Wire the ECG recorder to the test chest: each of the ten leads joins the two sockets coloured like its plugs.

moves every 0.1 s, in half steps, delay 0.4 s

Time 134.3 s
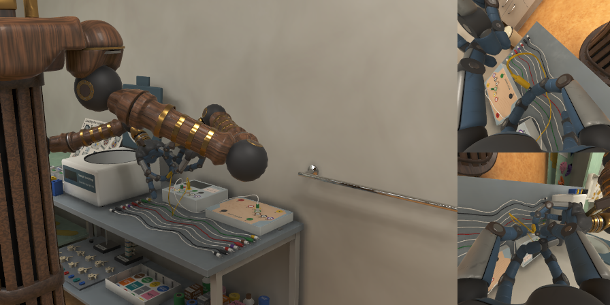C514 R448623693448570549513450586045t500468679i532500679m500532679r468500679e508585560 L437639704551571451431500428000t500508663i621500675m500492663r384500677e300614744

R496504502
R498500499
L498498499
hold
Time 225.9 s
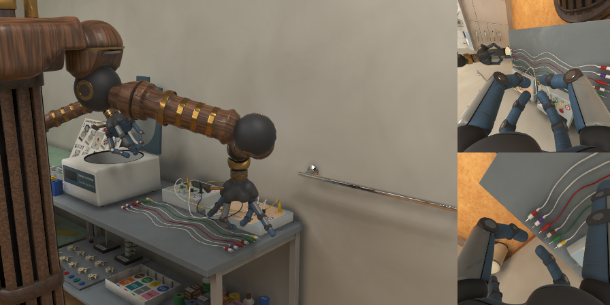C514 R506671650499600500568501573025t500473663i641500662m500518663r354500658e513567552 L399619743551570451415550483025t500525675i519500673m500481673r481500673e270600742

Lm500497500
R500498497t500504496i503500497m500493495r502500501
Rt500503500i505500496m501500500r500499500
Rt500504498i504500497m500495497r501500501
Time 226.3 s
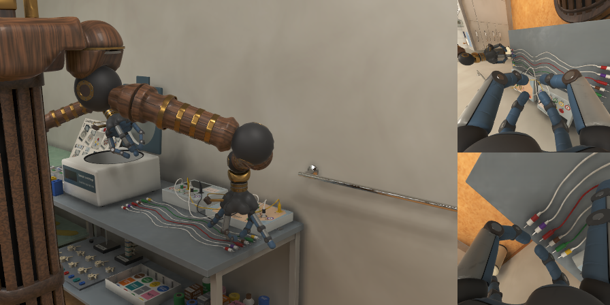C514 R506678650499600500568501574016t500480663i641500662m500516663r354500658e512570553 L399619743551570451415550483043t500532679i531500679m500470679r469500679e270600742

Rt500507496i500500499m500490493r507500506
R497498500t500499501i503500497m500503502r500500499
Rt500497503r498500498
L497498500
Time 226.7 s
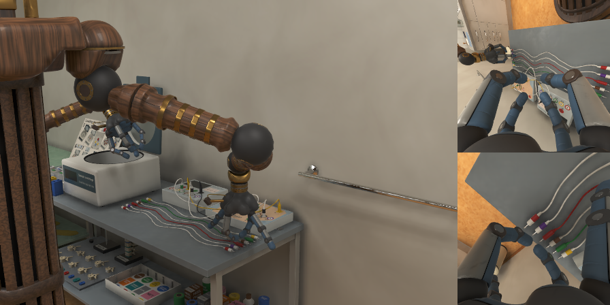C514 R506678650499600500568500574009t500484662i642500661m500513661r354500658e512570553 L399619743551570451415550483045t500532679i532500679m500468679r468500679e270600742

hold
hold
hold
R500500500
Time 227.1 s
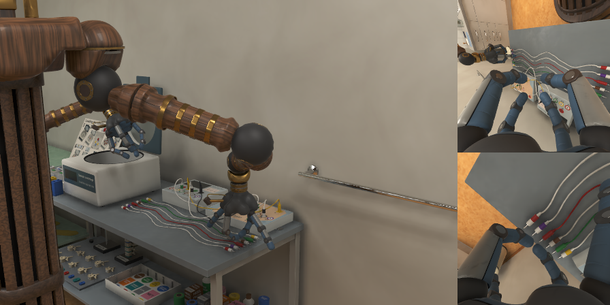C514 R506678650499600500568500574010t500485662i645500658m500514662r355500659e512570553 L399619743551570451415550483045t500532679i532500679m500468679r468500679e270600742

R500506500500502500500
R498520499
R498530499
R498534499
R498534499
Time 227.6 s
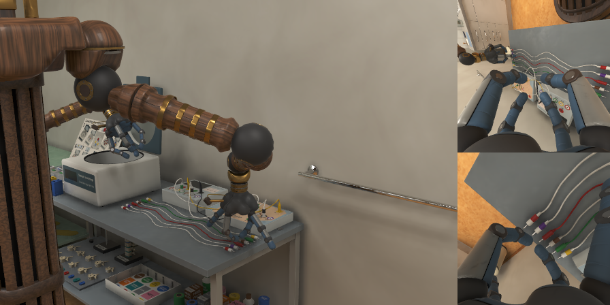C514 R506678650499600500568501573012t500484663i645500658m500516663r354500658e512571553 L399619743551570451415550483045t500532679i532500679m500468679r468500679e270600742

R498524499
R498512499e501502508
hold
hold
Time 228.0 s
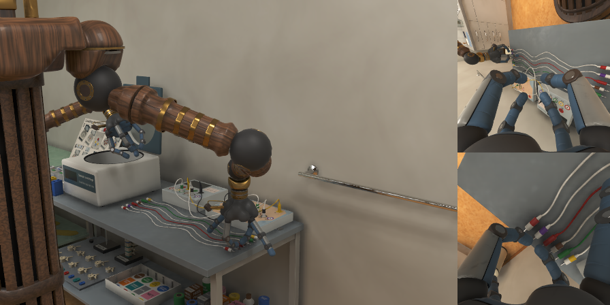C514 R506686650499600500568501573012t500484663i645500658m500516663r354500658e511575554 L399619743551570451415550483045t500532679i532500679m500468679r468500679e270600742

hold
hold
Rt500504500m500496500 L502500494
Rt500505500m500495500 L509498487
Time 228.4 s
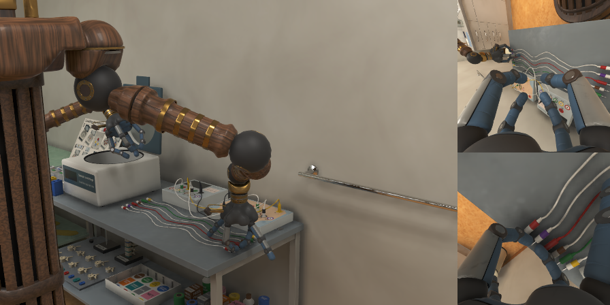C514 R506687650499600500568501573012t500484663i645500658m500516663r354500658e511576555 L399619743551570451415550483045t500532679i532500679m500468679r468500679e270600742

Rt500505500m500495500 L527496472
Rt500505500m500495500 L548494456
Rt500505500m500495500 L572492436
Rt500502498m500497498 L588490420e575506533
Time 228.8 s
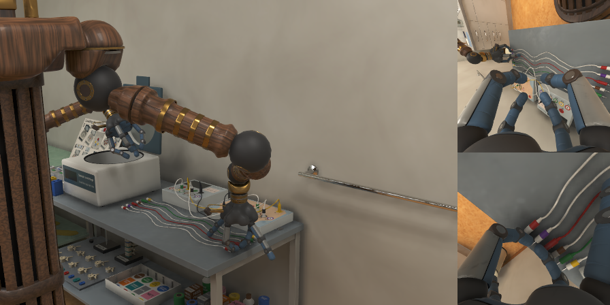C514 R506687650499600500568501573006t500487663i645500658m500513663r354500658e511576555 L400619742551570451415550483045t500532679i532500679m500468679r468500679e270600742

Rt500507494i496500504m500488491r504500504 L598490410e587504537
R500496497t500508494i492500506r508500506 L603488406e600504536
R498488499t500508494m500488491r508500506 L603488406e610504531
R500478500t500508493i494500505m500487490r507500505 L603488406e616502526
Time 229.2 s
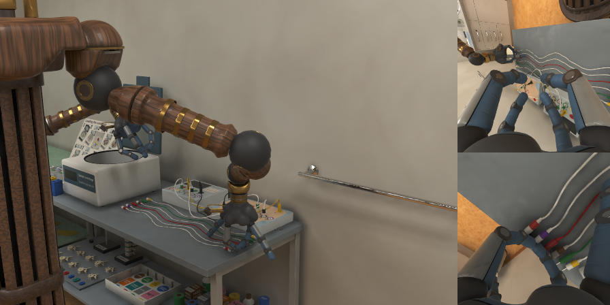C514 R506687650499600500568501573000t500492663i645500658m500508663r354500658e511576555 L415618729551571451415550483045t500532679i532500679m500468679r468500679e282602747

R500460497t500509493i493500505m500486489r507500505 L603488406e621500519
R502444494503500502500t500509492i492500506m500485488r507500505 L603486406e626496513
R509426487510500510500t500510492i495500504r507500505 L603486406e629492505
R521412478518500520500i495500503m500484487r506500504 L604488407e630492496
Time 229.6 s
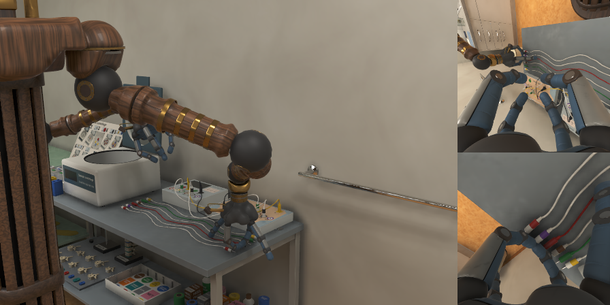C514 R506684651499600500568500573000t500492663i637500665m500508663r364500665e511574554 L441615707550571451414549483045t500532679i532500679m500468679r468500679e305602755

R534404465529500532500t500511491i499500500m500483486 L602488408e628488488
R545402453537502541500t500511490i501500499m500483485 L599488411e626484481
R551402448544502545500i498500501m500482484 L602488410e626482474
R551404448545502547500t500512490i496500502m500481484r502500501e440546426 L603492409e626480464
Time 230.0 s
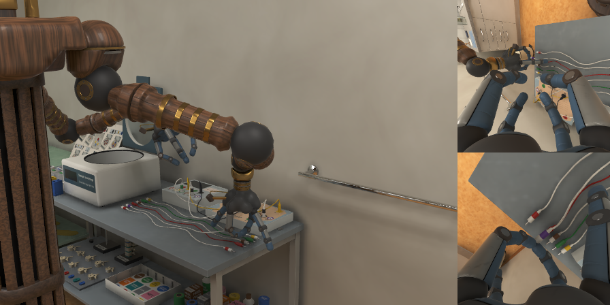C514 R509670648492599507568500573000t500493663i631500670m500508663r371500670e511566544 L462613689550571451414549483045t500532679i532500679m500468679r468500679e334599757

R544418458542502542500e454552458 L607502407e624482453
R535436468533500533500t500513488i497500502m500480482r502500501 L610514403e619486439
R521460481519500521500 L601532409e603492433
R507480490509500511500t500514487i497500502m500479480r502500501 L588546420e584500432
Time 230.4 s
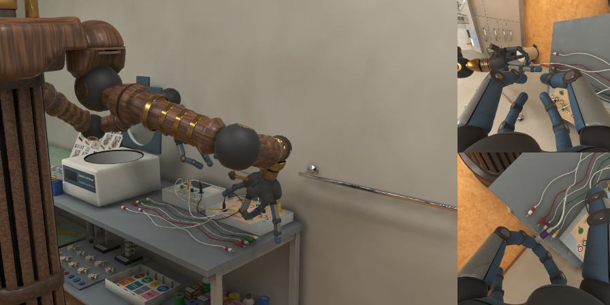C514 R518648638462586535569500572000t500493663i628500671m500508663r373500672e499568522 L485611669550571451414549484045t500532679i532500679m500468679r468500679e363595752

R497492498504500505500 L570554435e563510439
Rt500515487i497500501m500477479r503500502 L553556449e545514446
L539550462e531514456
Rt500515485i498500501m500476477r503500502 L530542472e523510465
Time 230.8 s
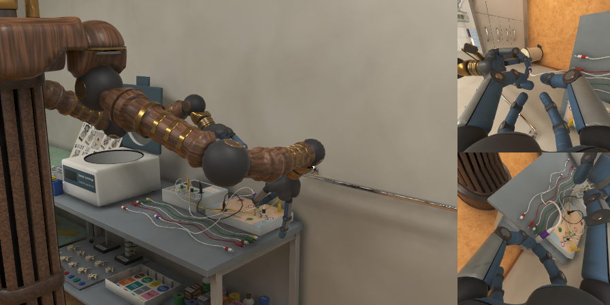C514 R524639634449571548569500572000t500493663i625500673m500508663r375500673e494573519 L507618649550571451414549484045t500532679i532500679m500468679r468500679e386592738

L516528484
Rt500516485i497500501m500475476r502500501 L506514495
L501504498
Rt500517484i497500501m500474474r502500500
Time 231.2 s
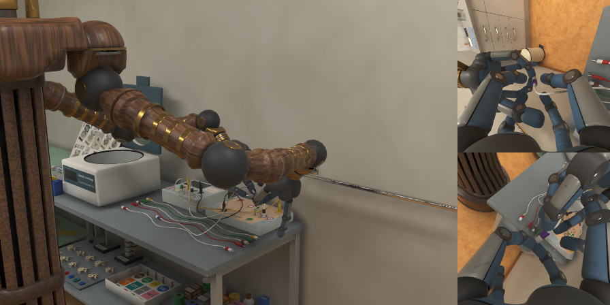C514 R523638634449571549569500572000t500493663i622500674m500508663r378500674e494573519 L517629639551571451415549483045t500532679i532500679m500468679r468500679e394594729

R498498499
Rt500517483i498500501m500473473r503500501
hold
hold
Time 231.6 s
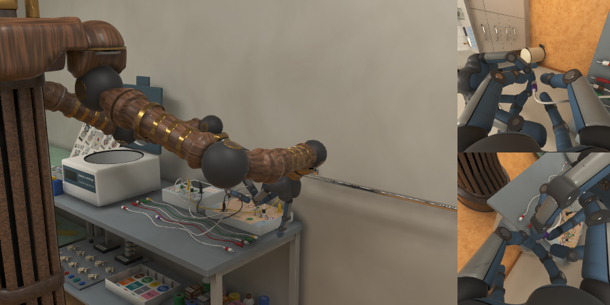C514 R523638634449571549569500572000t500493663i618500675m500508663r381500676e494573519 L519632638551571451415550483045t500532679i532500679m500468679r468500679e394595727

R496498502 L496498502
hold
R494498501 L494496501
hold
hold
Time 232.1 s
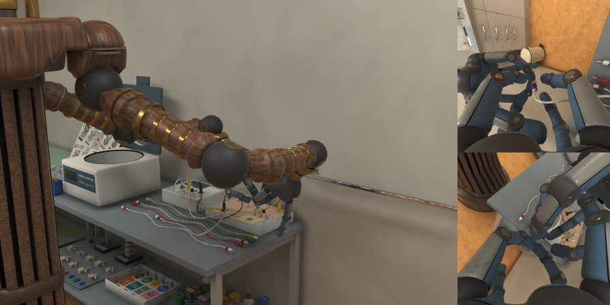C514 R524638634449571549569500572000t500493663i617500676m500508663r383500676e494573519 L519632638551571451415550483045t500532679i532500679m500468679r468500679e394595727

hold
Lt500498500i498500500m500501501r503500500
L496498499501500498500t500495500i495500500m500504501r506500500
L496498499501498498500t500495500i494500500m500505500
L493500500501498498500t500495500i494500500m500506500r506500500
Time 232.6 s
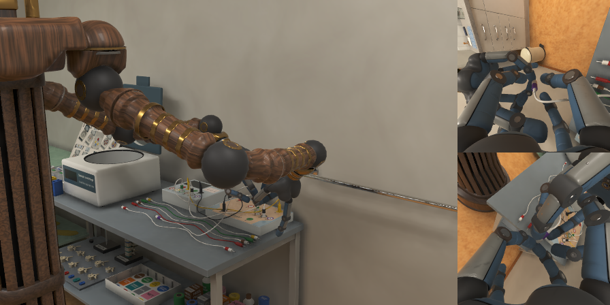C514 R523639634449571549569500572000t500493663i617500676m500508663r384500676e494574519 L519631639551571451415550483045t500532679i532500679m500468679r468500679e394595727

Lt500495500i494500500m500506500r506500500
L496498499t500495500i494500500m500506500r506500500
Lt500495499i494500499m500507499r507500499
Lt500495500i494500499m500507499r507500499
Lt500495500i494500499m500506499r506500499
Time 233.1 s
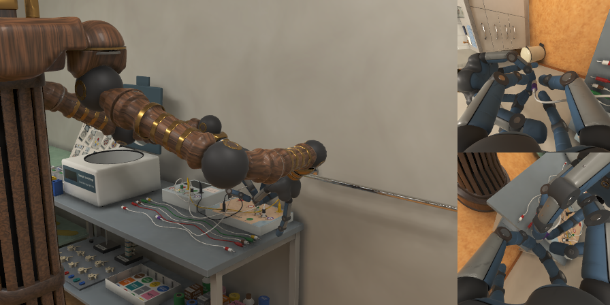C514 R523639634449571549569500572000t500493663i617500676m500508663r384500676e494574519 L518632639552571452416551483034t500526679i526500679m500473679r474500680e393596728

Lt500496500i495500500m500505500r505500500
Lt500495500i496500500m500505500r505500500
Lt500495500i495500500m500505500r500499500
Lt500495500i495500500m500505500
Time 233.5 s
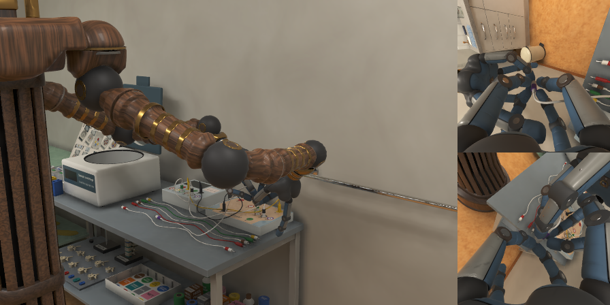C514 R523639634449571549569500572000t500493663i617500676m500508663r384500676e494574519 L518632638552570452416551483020t500520679i519500679m500481679r482500679e393596728

Lt500494496i490500495m500510494r512500494
Lt500483488i475500482m500527481r530500481
Lt500474480i464500470m500538469r540500469
Lt500474482i464500471r539500470
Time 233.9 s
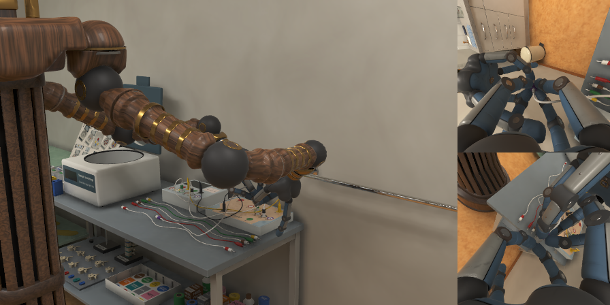C514 R523639634449571549569500572000t500493663i617500676m500508663r384500676e494574519 L518631639552570452416551483010t500515679i515500679m500485680r484500680e393596728

Lm500536471
Lt500476483
hold
Rt500514488i499500501m500479481r501500500
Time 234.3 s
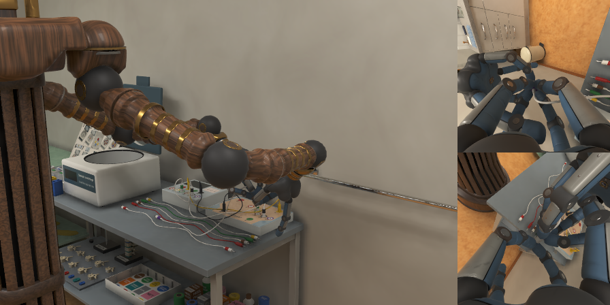C514 R523638634449571549569500572000t500493663i617500676m500508663r384500676e494574519 L518632638552571452416551483006t500513678i512500678m500487678r487500678e393596728

Rt500505496i499500500m500492494
Rt500499500i500500499m500501500r499500500
Rt500498500i501500500r499500500
Rt500498500i501500500m500502500
Rt500497500m500503500
Rt500494500i505500498m500506500r495500497
Rt500494500i516500491m500506500r484500491
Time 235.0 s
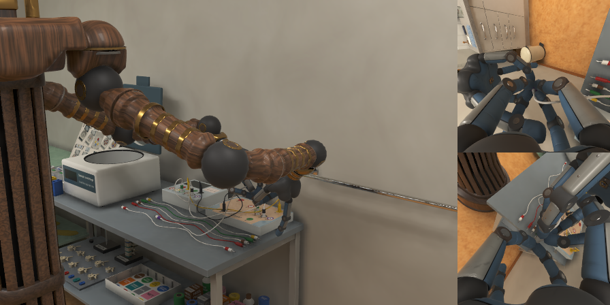C514 R523638634449571549569500572000t500492663i616500676m500508663r383500676e494574519 L518632638552571452416551483006t500513678i512500678m500487678r487500678e393596728

Ri520500488r483500490
Ri518500488r484500490
Ri513500491r488500491
Ri509500493r490500493
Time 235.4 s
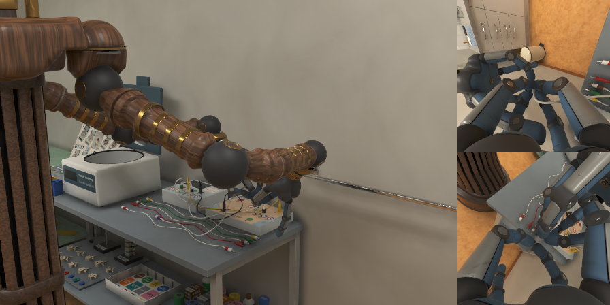C514 R523639634449571549569500572008t500486663i623500674m500514663r377500673e494574519 L518631638552570452416551483006t500513678i512500678m500487678r487500678e393596728

Rr492500494
R498498499i505500496 Lt500472480i461499467m499540466r542501466
R500500497i507500494 Lt500469476i457499461m499544460r546501460
R505504493r499500499 Lm499544461r545501461
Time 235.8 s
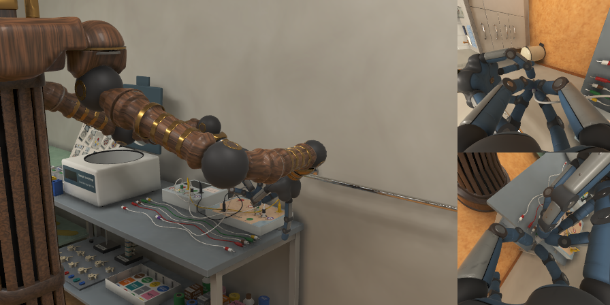C514 R523639634449571549569501572012t500484663i640500663m500516663r359500661e494574519 L518631639552571452416551483006t500513678i512500678m500487678r487500678e393596728

R509506487r498500498 L494500501t500474481i463499470m499538469r539501469
R518498478i506499494 L486498510t500476483i465499472m500536471r538501471
R525486471i502500498 L474498523500498500500
R534474465 L459498544500494503500
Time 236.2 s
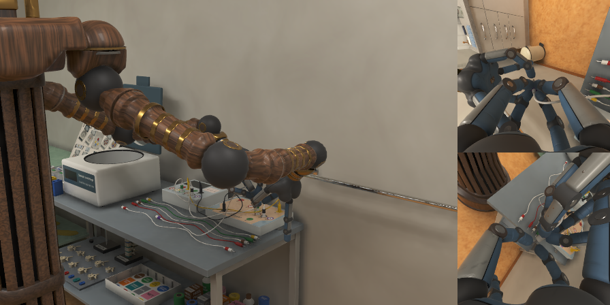C514 R524640633449571549569500572012t500484663i643500660m500516663r356500659e494574519 L518631639552571452416551483006t500512678i512500678m500487678r487500678e393595728

R535470464498500499500 L446500567500488507500e454510538
R519478477495500494500r497500497 L442502589500476514500t499474481i463499469m499538468r540501468e446508542
R495488494489500488500 L442504606498464520500t499471478i459500464m499542463r544501463e445508540
R458504522479500478500e512456494 L444506615497456525500t499468475i455500459m499546458r547501458e450504536
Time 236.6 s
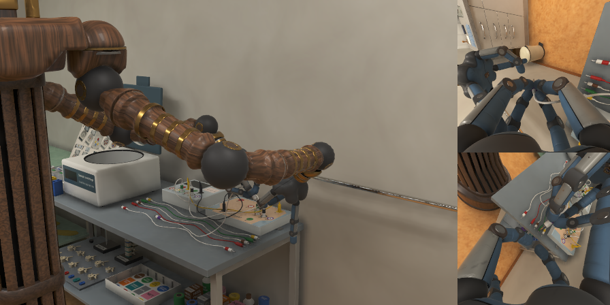C514 R530637627449570549569500572012t500484663i645500658m500516663r356500660e494573518 L513632644553571454416550481006t500513678i512500678m500487678r487500678e388598731

R426518546467500467500 L446506618499452529500t499466473i454500456m500547455r549500455e458498532
R406526561460498460500 L447506617498452530500t499466473e467494526
R400530566459498457500 L450506616498452530500t499467473e473492525
R402544566461498458500e568454594 L450508619499452529500e476488524
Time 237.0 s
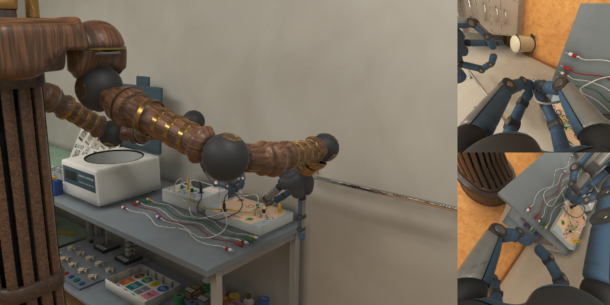C514 R530636626456579542569500572012t500484663i645500658m500516663r356500660e495566516 L501633666553577465417539459006t500513678i512500678m500487678r487500678e374601741

R410560559463500462500e565502619 L449508621499450529500e478484524
R433574543472500470500e541556605 L448508622498448530500e482482522
R457584526484500481500 L450508624500448532500e487480522
R478588511492500490500 L448506622500450532500e491478520
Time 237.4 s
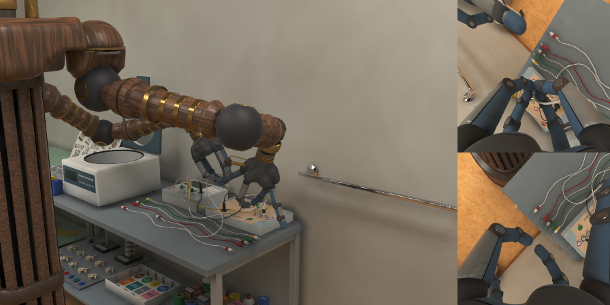C514 R510644639484598514568501573012t500484663i645500658m500516663r356500660e507551528 L490635692545587482431521431005t500512677i512500677m500487678r487500678e366600746

R489586502 L448504622498450530500e493474520
R496574499 L447506624498448530500e496472519
R497560498 L448508622498448530500e502472518
R497538500 L453516611500454527500e505476513
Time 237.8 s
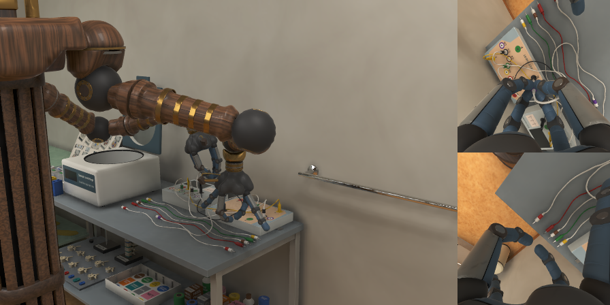C514 R501663645500600500569501573012t500484663i645500658m500516663r356500660e512562546 L478638719529596494458507409005t500512677i512500677m500487678r487500678e361597751

R497518500 L461526597501462523500e507482507
R498506499 L473538566500474517500
L482552536500484510500
L490558515
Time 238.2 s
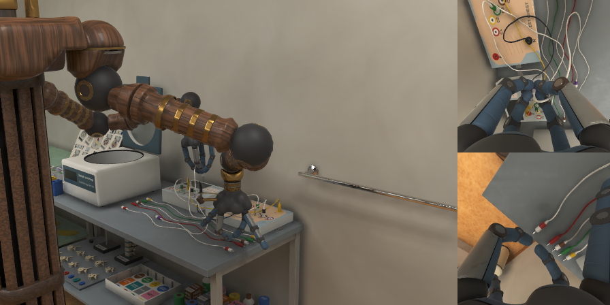C514 R500677645500600500569501573012t500484663i645500658m500516663r356500660e511570548 L467640745509600499494500400005t500512677i512500677m500487678r487500678e359592755

L497552505502498501500t500470477i457500462m500544461r546500460
L497536500t500474481i463500470m500538469r540500468
L496518499t500476483i465500472m500536472r538500471
L497506500
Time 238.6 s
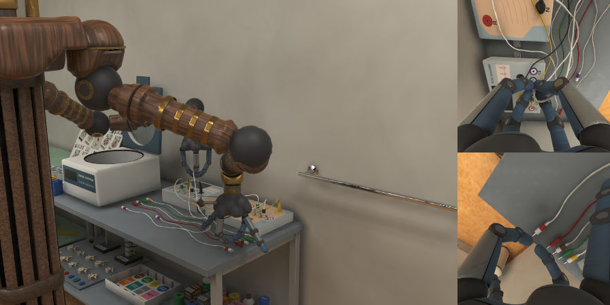C514 R500678645500600500569500573012t500484663i645500658m500516663r356500660e510571548 L463651755500600499507499400005t500512677i512500677m500487678r487500678e359594754

hold
hold
L497498498
hold
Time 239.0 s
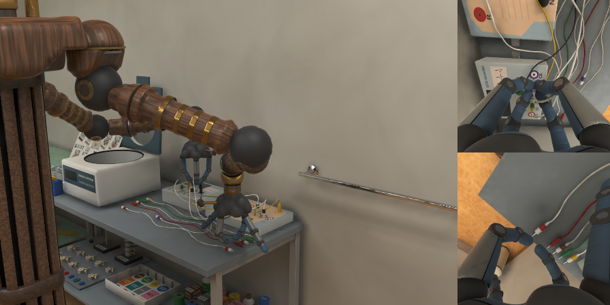C514 R500678645500600500569500573012t500484663i645500658m500516663r356500660e510571548 L463657756500600499508499400006t500513677i512500678m500487678r487500678e359596752

hold
R500500500500502500500 L498500499
R503506502500504500500 L498502496
R502518501 L498506496e504498501
R499528502 L497512498e503498502
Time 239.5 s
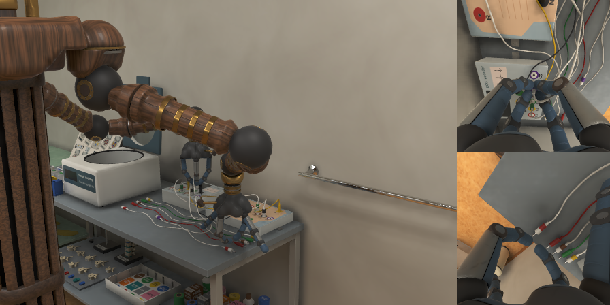C514 R501678645500600500569500573012t500484663i645500658m500516663r356500660e510571548 L463657755500600500508500400006t500513677i512500678m500487678r487500678e358596752

R497534500 L496516499
R497532500 L497520500
R498522499 L497522500
R496512499 L497522498
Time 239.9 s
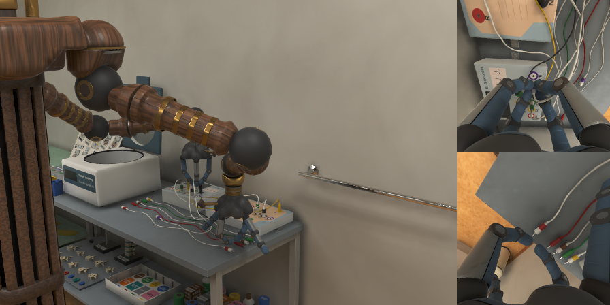C514 R501681645500600500570501572012t500484663i645500658m500516663r356500660e510573548 L463658755500600500508500400006t500513677i512500678m500487678r487500678e358596752

R496506499 L496522499
L497522500t500475482i464500471m500537470r539500469
L497524500t500471478i459500465m500542464r543500463
L497526498t500468475i456500459m500545459r547500458
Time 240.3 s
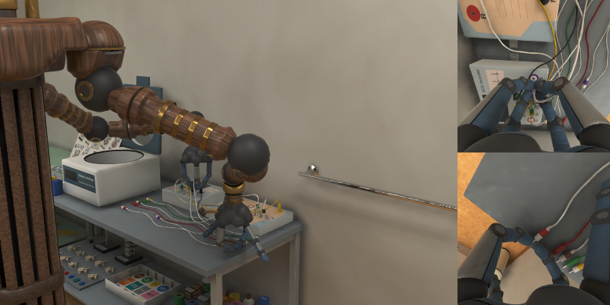C514 R501687645500600500570501572012t500484663i645500658m500516663r356500660e509577549 L463664755500600499508499400006t500513677i512500678m500487678r487500678e358598751

R499498502 L496526499t500466473i453500456m500547455r549500454
L496528499
L496530499
hold
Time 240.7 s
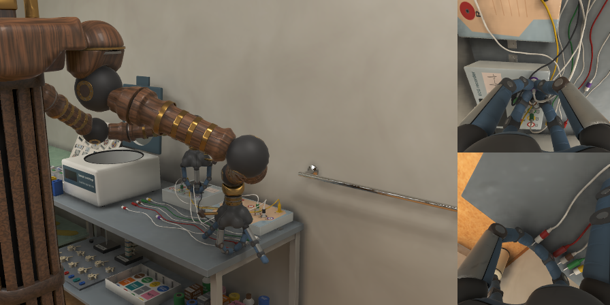C514 R501687645500600500570500572012t500484663i645500658m500516663r356500660e509577549 L463667755500600500508500400006t500512677i512500678m500487678r487500678e358600750

hold
hold
hold
hold
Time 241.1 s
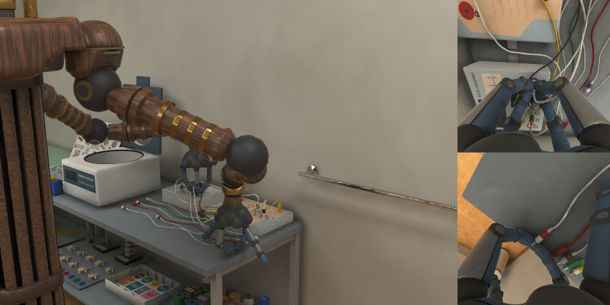C514 R501687645500600500570500572012t500484663i645500658m500516663r356500660e509577550 L463667755501600500508500400005t500512677i512500677m500488677r488500678e359600750

R500498503
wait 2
Rt500501500i501500499m500499500r498500498 L496520499m500547456
Rt500505500m500495500 L496512499t500473479i461500466m500540466r541500465
Rt500505500 L496506499t500494492i486500487m500515487r516500486e502496501
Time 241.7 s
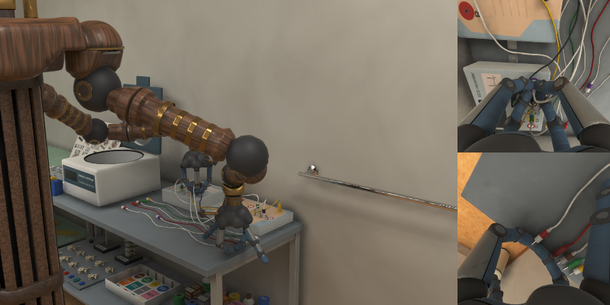C514 R501687645500600500570500572012t500484663i645500658m500516663r356500660e509577550 L463667755500600500508500400005t500512677i512500677m500488677r488500678e359600750

Rt500505500m500495500r497500497 L496500499t500514500i513500499m500487499r488500499
Rt500505500m500494500 Lt500519502i520499502m500480502r480499502
Rt500503500m500497500 Lt500520504i522499504m499477504r478499504
Rt500505496i500500499m500492494r498500498 L497492498t500509502i518499504m500487503r481500503
R497496498t500503497i498500501m500494495r499500499 L496488499i507500502m500496501r487500502
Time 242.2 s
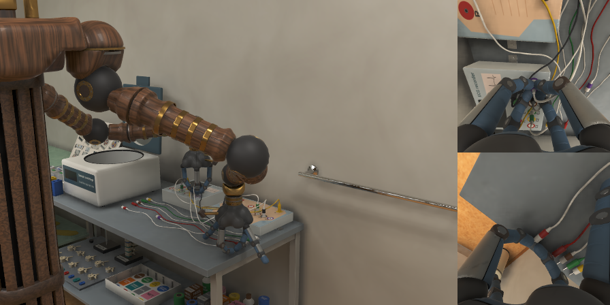C514 R502688646500600500570501572003t500489663i644500659m500512663r357500661e509577550 L463667755500600500508500400008t500514676i514501676m500487676r487501676e359599750

R497490500t500504497i498500501r500500499 L497468500t500498500i499500500m500501500r492500501
R497480500i501500500m500493495r500500499 L497446500i496500500r497500501
R497464500t500505496r499500499 L497424500t500499500r500500501e507468517
R500446497503500502500t500506496i502500498m500492494r498500498 L497412498i498500500r506500500e509462521
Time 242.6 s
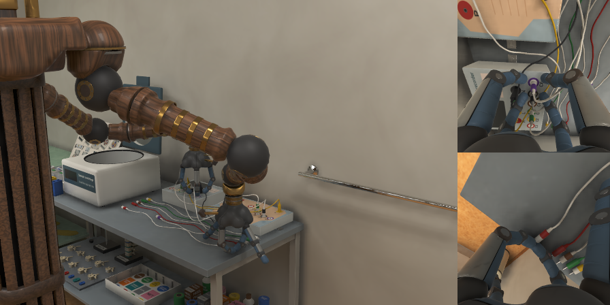C514 R501687645500600500570500572000t500492663i642500661m500508663r359500662e509577549 L463666755500600500508500400048t500534679i536500679m500466679r465500679e358599751

R506428492509500509500t500506495i498500501m500491493 L499414492500504497500r507500499e510466517
R510416485516500519500t500507495i495500504m500490493r497500498 L502426477501510496500r506500499e508476510
R519406479528500530500t500507494i494500504m500489491 L508442450501522488500e501490506
R527400472538500539500 L515456423501534481500
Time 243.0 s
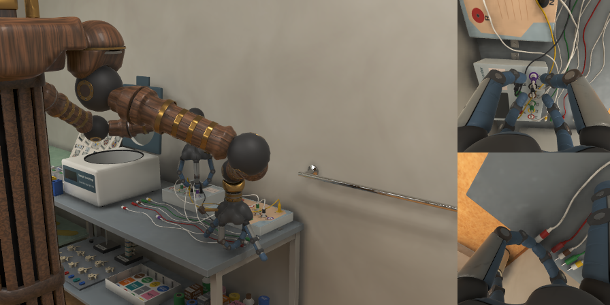C514 R501681646499600500570500572000t500492663i640500663m500508663r364500666e510573547 L463653755500600500508500400045t500532679i533500679m500467679r460500680e359594754

R531400466544500545500t500508493i496500502m500488490r498500498 L521462400500544476500r501500500
R530404467545500547500 L525464385501550471500e497516490
R528418474542500542500t500509493i498500502m500486489r500500499 L528464380500554468500e499514492
R523434482535500534500 L528464380499554470500e504516488
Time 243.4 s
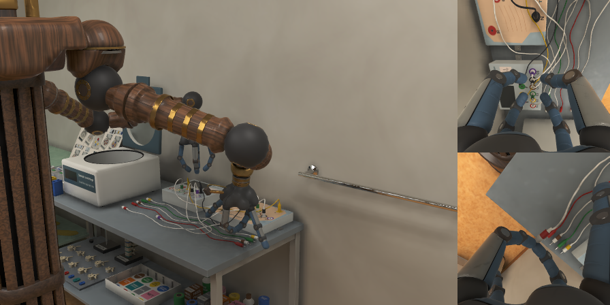C514 R504663643483597516570501572000t500492663i634500667m500508663r363500665e503566528 L465638747507600500495501400045t500532679i532500679m500468679r467500679e358592756

R512458489521500522500t500510492i497500502m500485488r497500498 L527464382499554470500e509516487
R505480493511500512500t500510491m500484487 L528464380500556468500e512514486
R498492499t500511491i497500501m500483486r497500497 L528464380500556468500e516512484
L528462380499554467500e522510483
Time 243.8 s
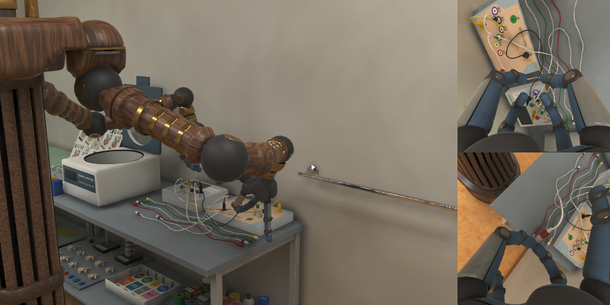C514 R510643637455578543569500572000t500492663i632500668m500508663r367500668e492573515 L472630722528596495459507409045t500532679i532500679m500468679r467500679e357595754

Rt500512489i498500501m500482484r501500500 L529462379499554467500e527508482
Rm500481484r506500504 L529464379500556468500e534506480
Rt500513489i498500502m500480483r508500505 L531466383500554468500e538502478
L533470387499550470500e542502476
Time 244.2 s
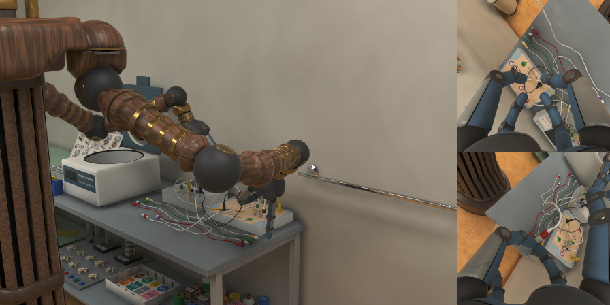C514 R511638636449571549569500572000t500493663i628500670m500508663r365500667e490575515 L479622695544588481429521433045t500532679i532500679m500468679r467500679e361597751

Rt500514487i497500502m500479481r506500503 L534486399498542474500e542504471
L535506415498532482500e540508467
Ri497500501m500478480r504500502 L538530432498518489500e537512465
Rt500515486i497500501m500477479r503500502 L542550447499506494500
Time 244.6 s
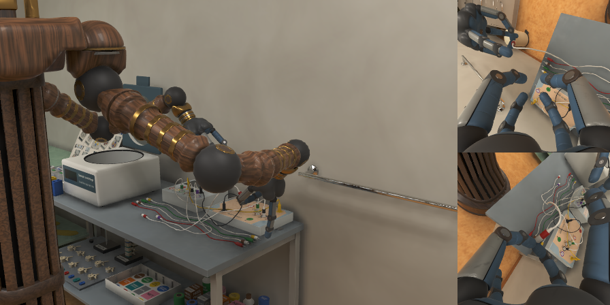C514 R511638636449571549569500572000t500493663i627500672m500508663r371500670e490575515 L487614668551577462415540466045t500532679i532500679m500468679r467500679e370597747

L543560457
Rt500516485i498500501m500476477r503500502 L540560460
L534552465
Rt500517484i498500501m500475476r503500501 L527542472
